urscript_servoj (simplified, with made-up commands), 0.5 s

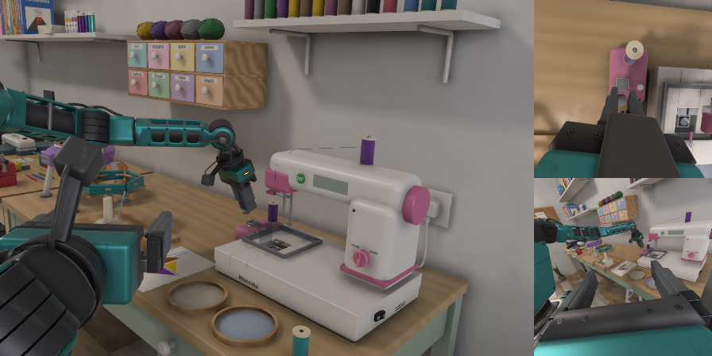R joints 24 20 0 107 -73 88 -48, 413 -98 305, -3 100 -7, 100 3 -2, 94. L joints 52 61 -45 58 -121 68 -150, 536 604 107, 32 24 -92, 61 -79 1, 19. Torso joints 178. Camera 555 -526 470, 2 97 -25, 100 -1 4
right: servoj([0.4232, 0.3485, -0.0011, 1.8734, -1.2682, 1.5394, -0.8427])
right: rq_move(0)
left: servoj([0.9026, 1.0692, -0.7891, 1.0153, -2.1161, 1.1922, -2.6174])
left: rq_move(203)
set_torso([0.178])

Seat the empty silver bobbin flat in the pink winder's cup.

right: servoj([0.4234, 0.3484, -0.0012, 1.8725, -1.2676, 1.5399, -0.8433])
left: servoj([1.0083, 0.9709, -0.8024, 0.8008, -2.1495, 1.1673, -2.7363])
left: rq_move(216)
